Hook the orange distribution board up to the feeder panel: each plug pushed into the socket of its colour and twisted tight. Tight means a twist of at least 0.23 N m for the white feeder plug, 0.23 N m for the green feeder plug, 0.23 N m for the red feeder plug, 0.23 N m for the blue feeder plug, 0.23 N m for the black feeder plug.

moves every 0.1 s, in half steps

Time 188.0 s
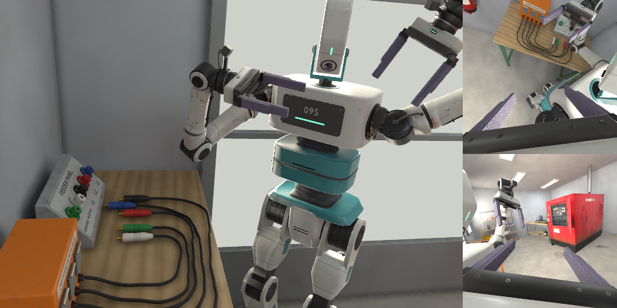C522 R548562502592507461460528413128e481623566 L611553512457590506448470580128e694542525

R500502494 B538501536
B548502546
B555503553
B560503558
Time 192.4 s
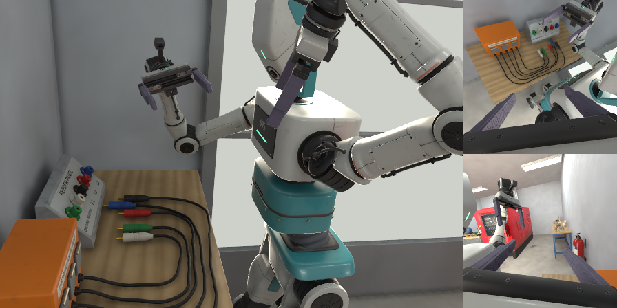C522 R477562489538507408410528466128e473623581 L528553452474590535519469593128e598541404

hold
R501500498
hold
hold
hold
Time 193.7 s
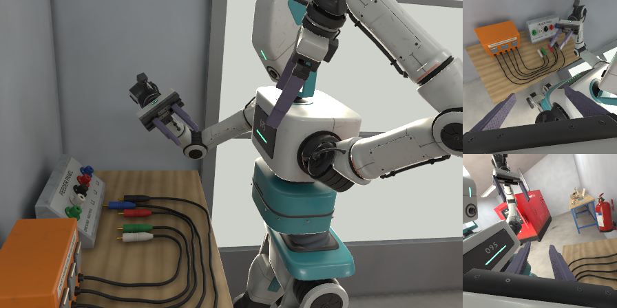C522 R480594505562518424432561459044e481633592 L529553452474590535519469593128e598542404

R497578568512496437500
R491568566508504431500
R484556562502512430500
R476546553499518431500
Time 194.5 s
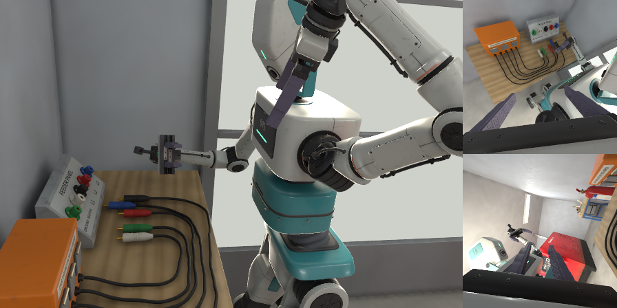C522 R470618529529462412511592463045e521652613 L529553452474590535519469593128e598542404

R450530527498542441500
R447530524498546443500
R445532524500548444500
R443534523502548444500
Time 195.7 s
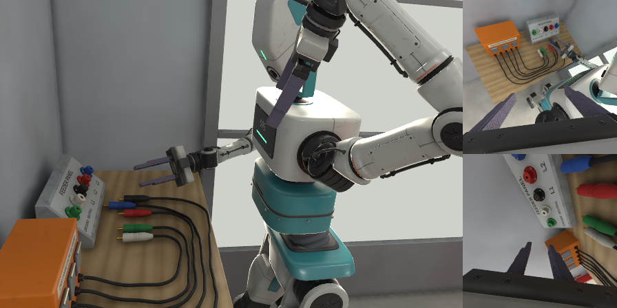C522 R438644541418506443537581456045e541634637 L529553452474590535519469593128e598542404

R480544505569516520500
R485538500571510521500
R489532495571504521500
R493526490572500519500
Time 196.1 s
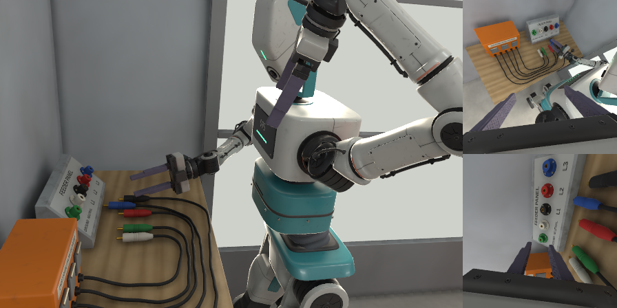C522 R435652541412518456522598496045e527633637 L529553452474590535519469593128e598542404

R495522488572498517500
R498520487573496515500
R500520485571494513500
R501520482572490509500
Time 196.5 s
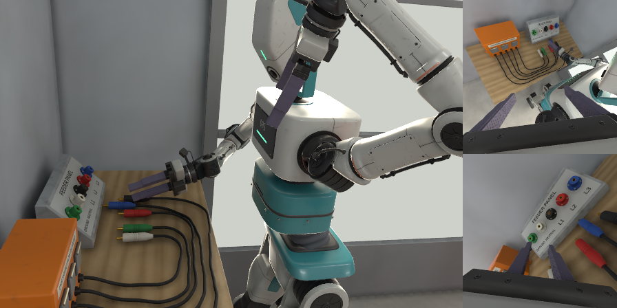C522 R434657538410529468507584554045e517636631 L529553452474590535519469593128e598542404

R503520482574486505500
R506518485572484502500
R510518486571482498500
R513522485569478493500
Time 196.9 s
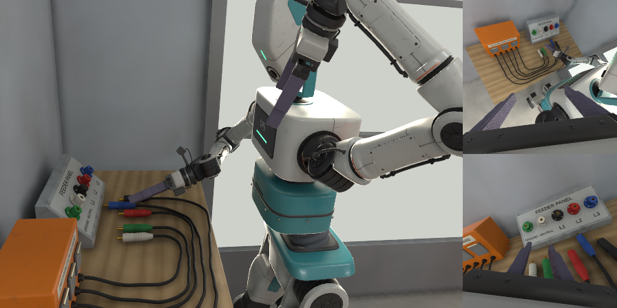C522 R435661535411540476498548588045e507638624 L529553452474590535519469593128e598542404

R518524489562476489500
R522526496553478489500
R521522498537482488500
R515516500522488490500
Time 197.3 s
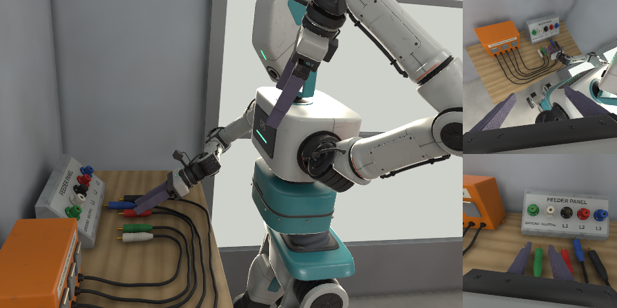C522 R439667533419557483483504598045e499636619 L529553452474590535519469593128e598542404

R508508500510494495500
hold
R500500500
hold
R499504502
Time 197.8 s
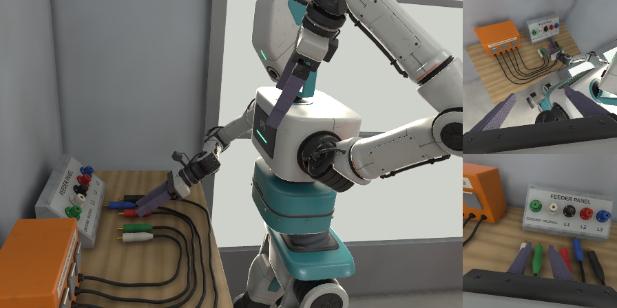C522 R441668533421559484480501598045e499636619 L529553452474590535519469593128e598542404

R498516499
R496530499
R494546498500502500500
R494558498
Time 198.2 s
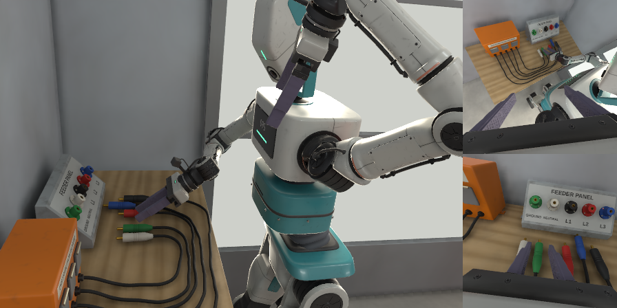C522 R440674533421559485481500598045e500637618 L529553452474590535519469593128e598542404

R495556496501500498500
R492546498
R490532499
R492518498500500500500
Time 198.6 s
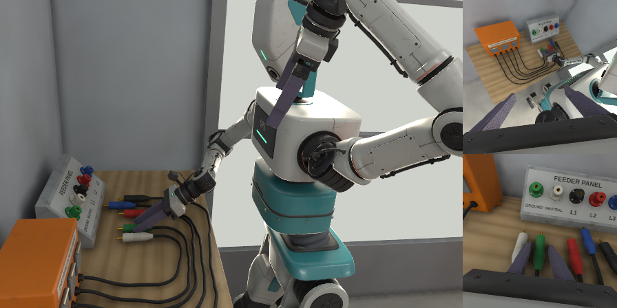C522 R438684533421560485481500598045e502640617 L529553452474590535519469593128e598542404

R496508499
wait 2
R500498500500500500460
R500498500500500500460
R500500500500500500460
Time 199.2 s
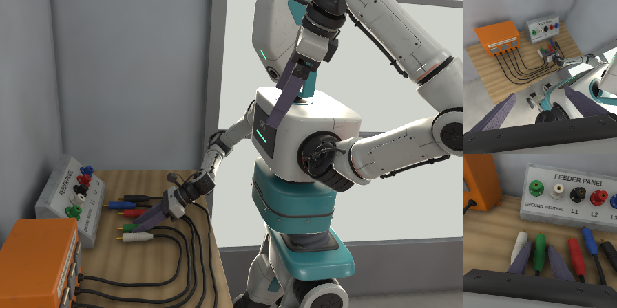C522 R437686533421560485481500598045e502640617 L529553452474590535519469593128e598542404

R500500500
hold
R500500500500500500470
hold
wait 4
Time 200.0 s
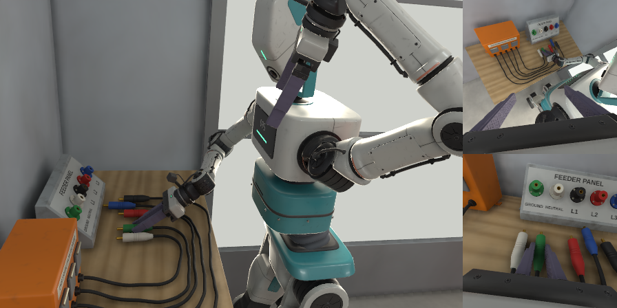C522 R437686533421560485481500598026e502640617 L529553452474590535519469593128e598542404

R502490501
R504476499
R501454496500502494500
R495438494500502485500
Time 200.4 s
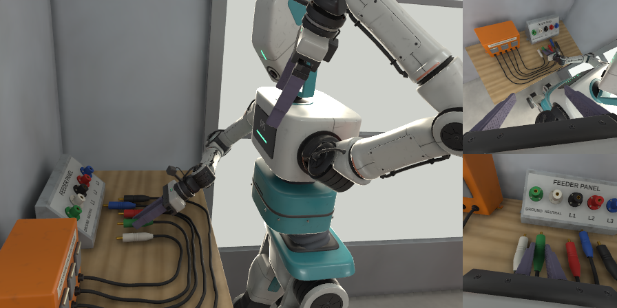C522 R438678532423563485482501598026e500639617 L529553452474590535519469593128e598542404

R477428485500502473500
R462424474499504460500
R453422468499504452500
R452422465498504449500
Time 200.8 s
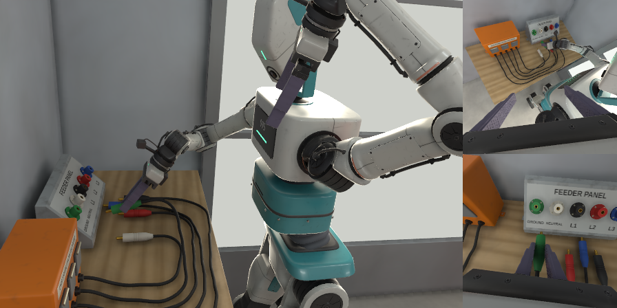C522 R429662527446583487486506599026e485631607 L529553452474590535519469593128e598542404

R449424466498504449500
R447428466498504451500
R450442471495504459500
R454464478497504468500
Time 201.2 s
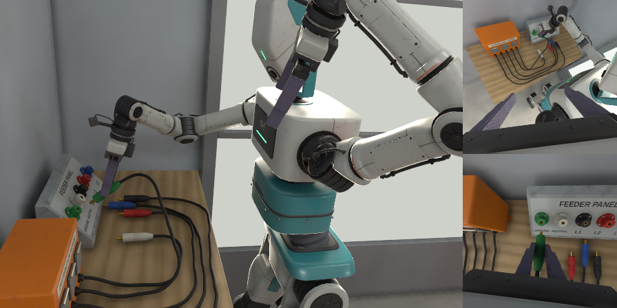C522 R418648520478597487492512599026e470616587 L529553452474590535519469593128e598541404

R462492487500502479500
R469510493499502489500
R478516498499502496500
R485512500499502498500
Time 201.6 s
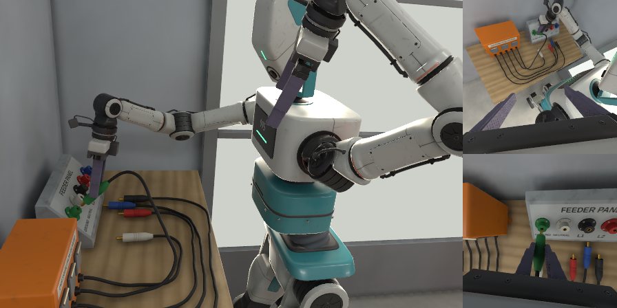C522 R412649518486598487494512599026e467611579 L529553452474590535519469593128e598542404

hold
hold
R500500500501500498500
hold
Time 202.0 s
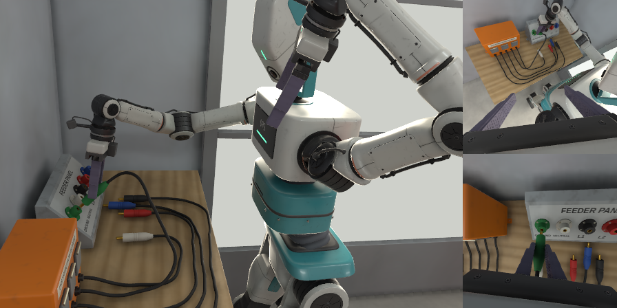C522 R411650518487598487494513599026e467611579 L529553452474590535519469593128e598542404

hold
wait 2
R498502501
R494504500
R492506500
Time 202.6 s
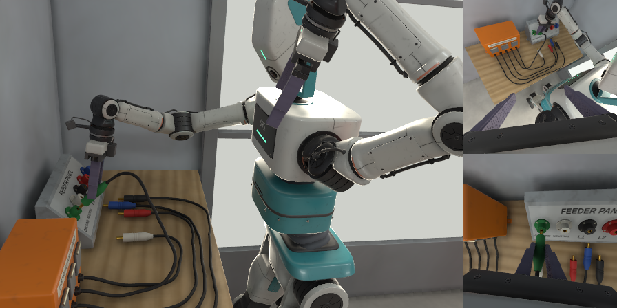C522 R411650518487598487494513599026e467610578 L529553452474590535519469593128e598542404

R492506498
R494506498
R492506498
R492508500
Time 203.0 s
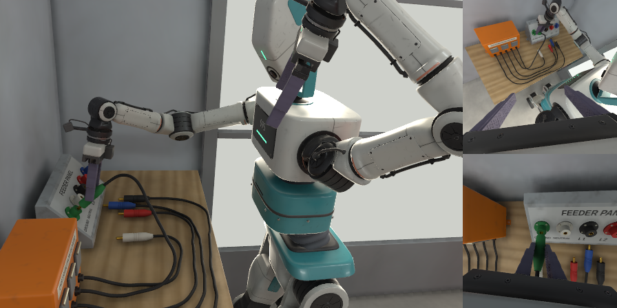C522 R409652518487598487494512599026e467610577 L529553452474590535519469593128e598542404

R492508500
R492506498
R492506498
R492506498
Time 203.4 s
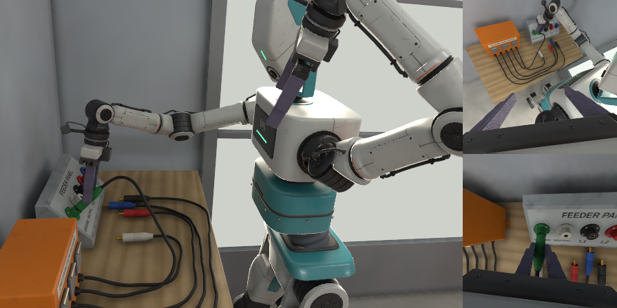C522 R407654517488598487494512599026e467610576 L529553452474590535519469593128e598542404

R492506498
R494506498
hold
hold
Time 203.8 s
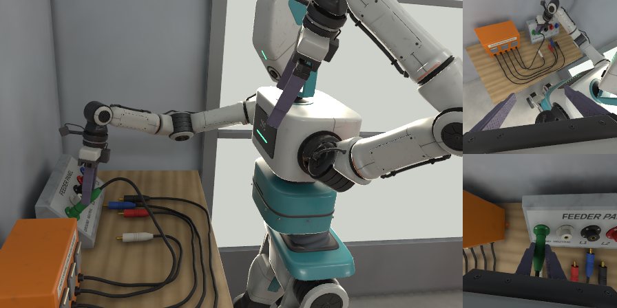C522 R406655517487598487494512599026e467610575 L529553452474590535519469593128e598542404

R496502499488512499500
R496502499476524495500
R496502499466534494500
R496502499459542492500
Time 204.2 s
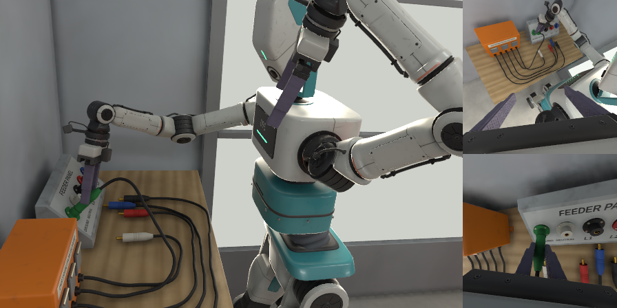C522 R406655517487596474510527596026e469615581 L529553452474590535519469593128e598542404

R496502499455546491500
R496502499452548492500
R496502499452550492500
R496502499453550490500
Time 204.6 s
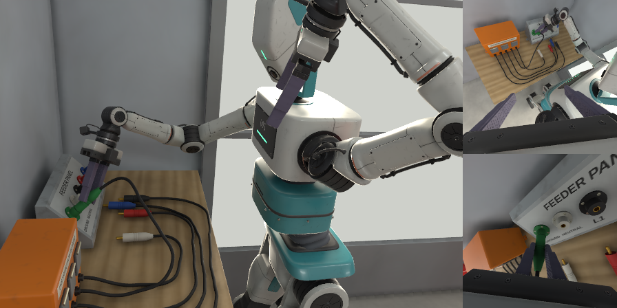C522 R406655517479583448543556571026e477628592 L529553452474590535519469593128e598542404

R496502499453550490500
R496502499452548492500
R496502499455548491500
R496502499457546491500e571562500
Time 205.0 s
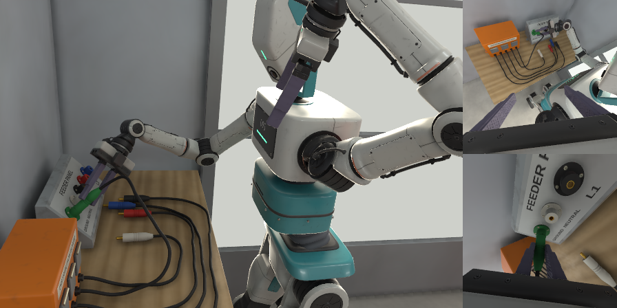C522 R406654516462563432566570528026e491642598 L529553452474590535519469593128e598542404

R496502499459544492500
R498502499460542493500
R498502501462538493500
R498502501466534494500
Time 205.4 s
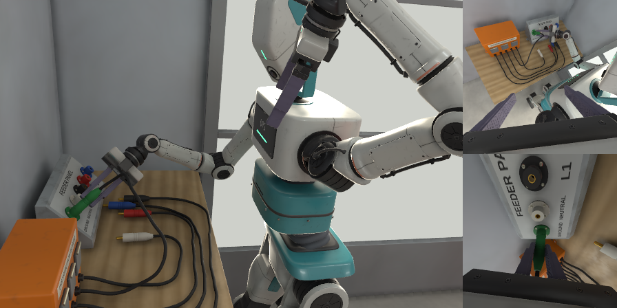C522 R406654516444545431572568486026e505653595 L529553452474590535519469593128e598541404

R498502501469532493500
R498502499473528494500
R498502499478522496500
R498502501482518497500
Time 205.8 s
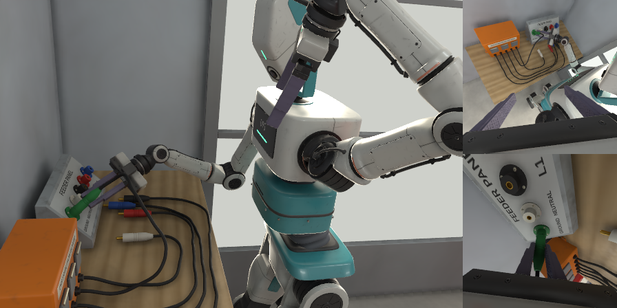C522 R406654516432535435569561461026e515659588 L529553452474590535519469593128e598541404

hold
hold
R500500500500500500500
hold
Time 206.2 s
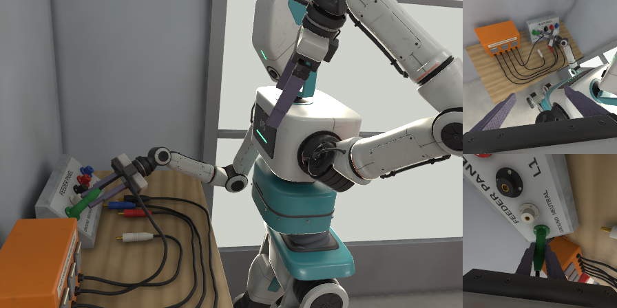C522 R406654516430533436568559456025e517660587 L529553452474590535519469593128e598542404

hold
hold
R500500500500500500519
hold
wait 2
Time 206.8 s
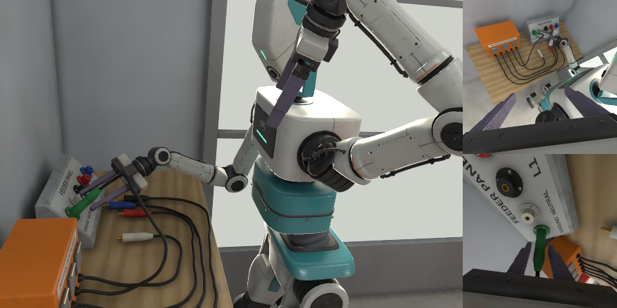C522 R406654516430533436568559456044e517660587 L529553452474590535519469593128e598541404

hold
hold
R504502509498502499500
R511504520496504499500
R520506531500502500500
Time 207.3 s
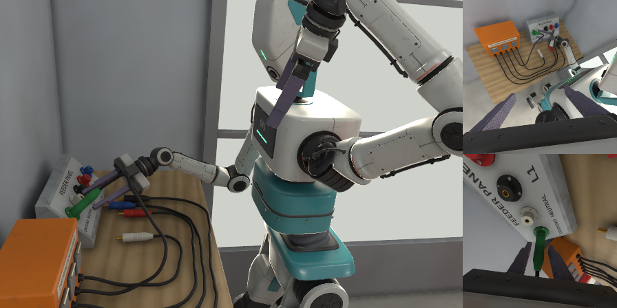C522 R407655519430533437568558454044e519660588 L529553452474590535519469593128e598541404

R525504536507496504500
R527504535520490510500
R528506531532486513500
R530506525541482516500
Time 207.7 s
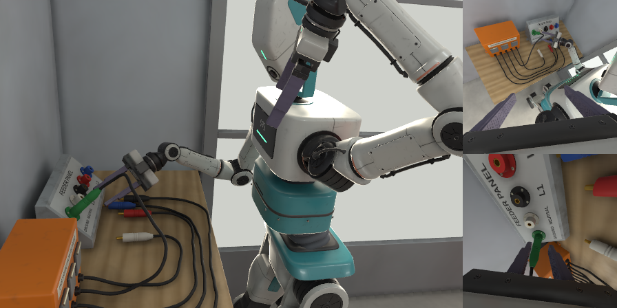C522 R413656526431537438566568468044e522659599 L529553452474590535519469593128e598542404

R529506523548478520500e492478554
R527504522548478520500
R527506522548478520500
R526506524548478520500
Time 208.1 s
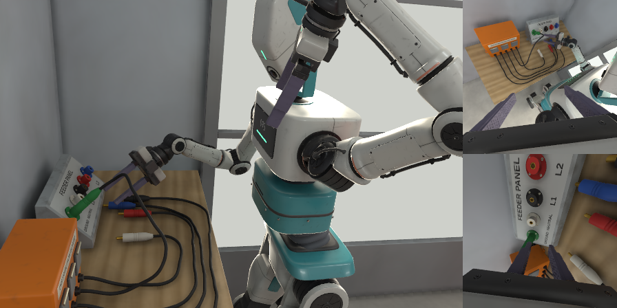C522 R420657532434550444554583512044e520653610 L529553452474590535519469593128e598541404

R527506522548478520500
R528508517548478520500e492476533
R532514511550478521500e495482526
R537522501550478521500e495486517
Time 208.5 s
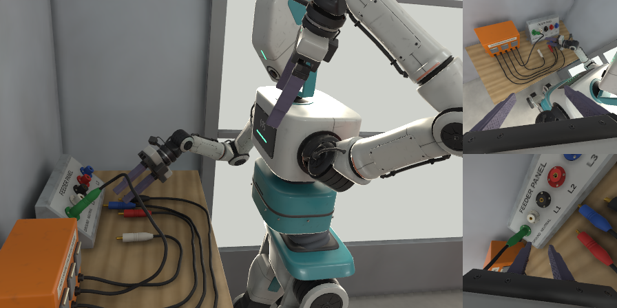C522 R426659535434558452537580546044e518647619 L529553452474590535519469593128e598542404

R542528493548478520500e498494508
R543530490548478520500
R545530488548478520500
R543530488548480520500
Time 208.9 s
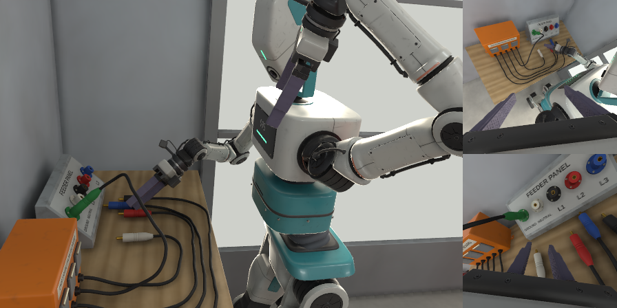C522 R435665534431563464514561578044e517647620 L529553452474590535519469593128e598542404

R544530486548480520500
R542530483548478520500
R537530482548478520500
R524526469546478520500
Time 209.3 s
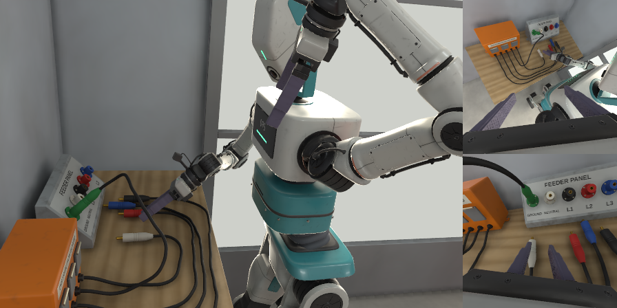C522 R444672530426562476492528596044e517649616 L529553452474590535519469593128e598541404

R510522457543480517500e483526443
R502516459532486513500e485522446
R499510468521492508500
R499506483510496503500
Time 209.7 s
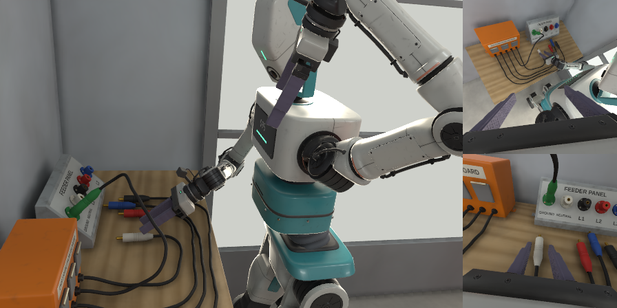C522 R446676521421559483480500598044e513653605 L529553452474590535519469593128e598542404

R497502495502498501500
hold
hold
R494514498
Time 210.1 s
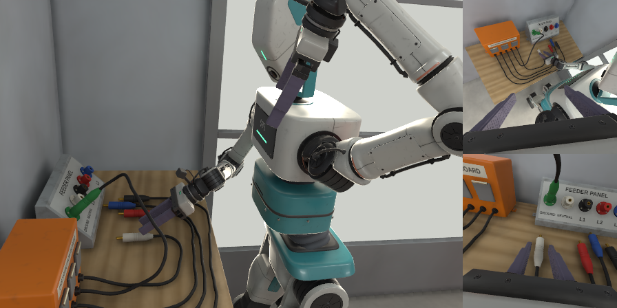C522 R445676521421559483479500598044e513653604 L529553452474590535519469593128e598542404

R486528498
R480536496
R478536496500498500500
R484528497
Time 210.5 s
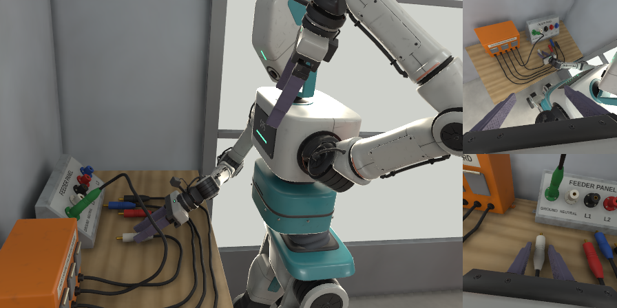C522 R441684520421559483478500598044e513653604 L529553452474590535519469593128e598542404

R490518499
R496508499
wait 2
R500500500500500500460
R500500500500500500460
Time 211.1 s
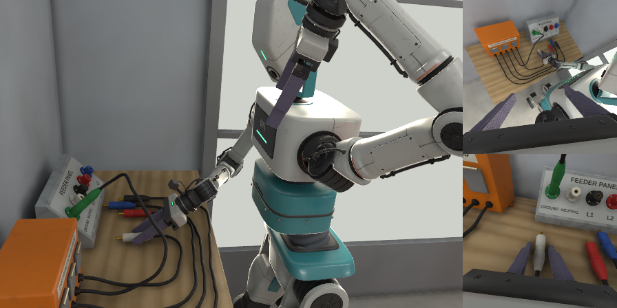C522 R440686520421559482478500598044e513653604 L529553452474590535519469593128e598542404

R500500500500500500460
R500500500500500500460
R500500500500500500474
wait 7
R502490501
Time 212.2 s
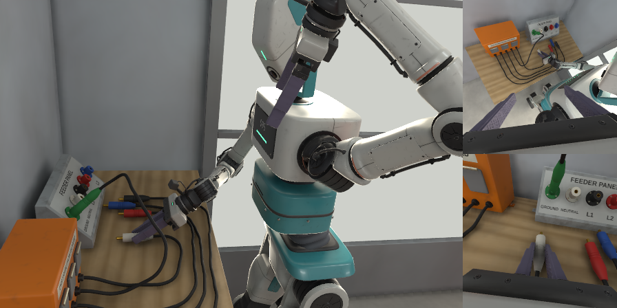C522 R440686520421559482478500598026e513653604 L529553452474590535519469593128e598542404

R505476504
R506458514499500498500
R504448528498502493500
R495448553496504484500
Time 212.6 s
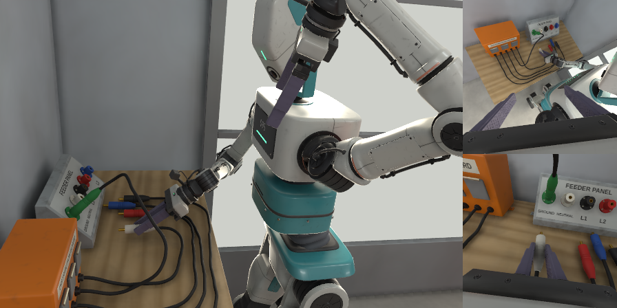C522 R441679522422561482478501598026e511651607 L529553452474590535519469593128e598542404

R486452571497506476500
R471448564494506469500
R457442546492508462500
R441434522492510456500
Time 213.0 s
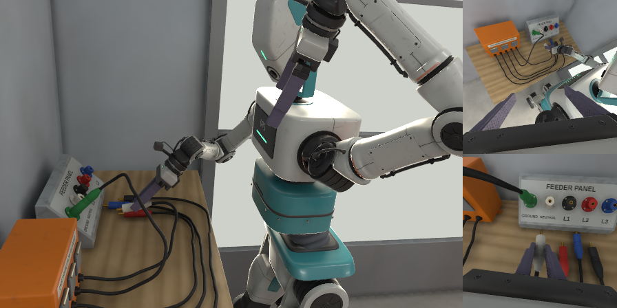C522 R435666537438577483485510598026e502642613 L529553452474590535519469593128e598542404

R432430503489510451500
R428428496490510449500
R431432494489508453500e407420439
R439448495490506462500e427412464
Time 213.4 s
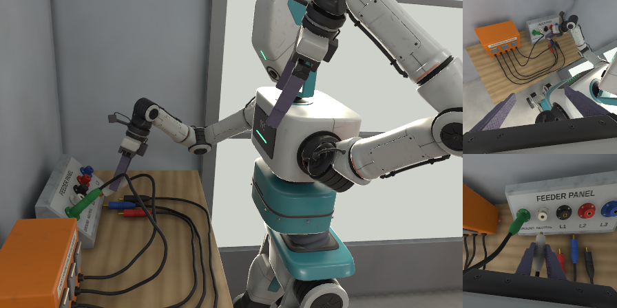C522 R419651537470593480498520598026e480628599 L529553452474590535519469593128e598542404

R447468497492506471500e448420478
R457492498495506482500e468444487
R468512497496504491500e484472489
R478516498497502495500
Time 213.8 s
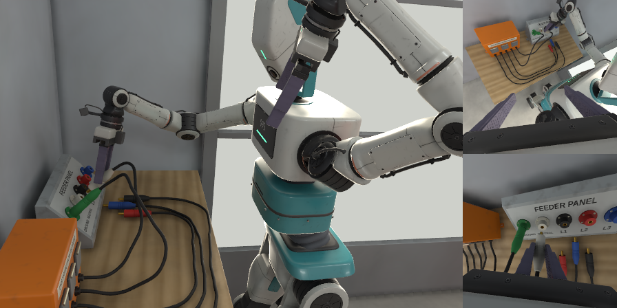C522 R411647536485596477505524597026e472616595 L529553452474590535519469593128e598541404

R486510498499502498500
R494506500
hold
hold
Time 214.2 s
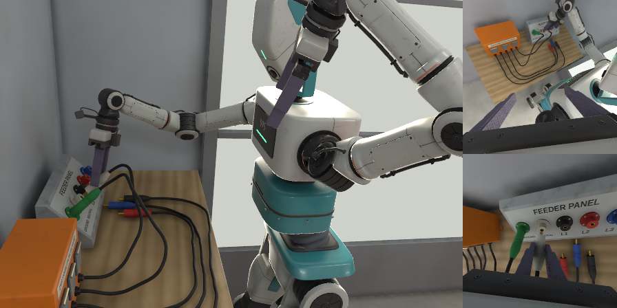C522 R408650535486596477507524597026e471615594 L529553452474590535519469593128e598541404

hold
hold
R498502499499500498500
R494504500
R492504498
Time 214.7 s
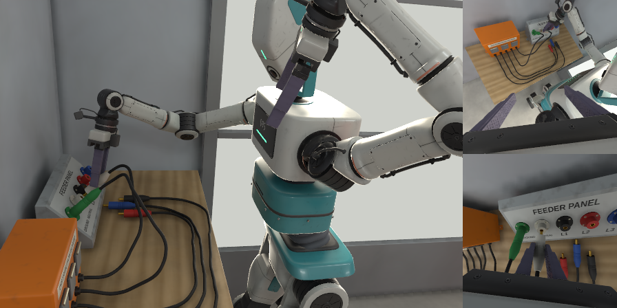C522 R407650536487596477507524597026e471615593 L529553452474590535519469593128e598541404

R494506498
R494506498
R494506500
R492506500
